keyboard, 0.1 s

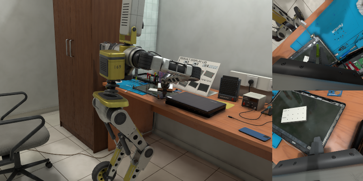R 244 548 1725, 7 78 62, 99 2 -13, 0. L 20 437 1918, -2 100 2, 16 -1 99, 10. Base. Camera 1320, 1 29 96, 100 -4 0

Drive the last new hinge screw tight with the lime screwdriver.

L> a1 q13 x10
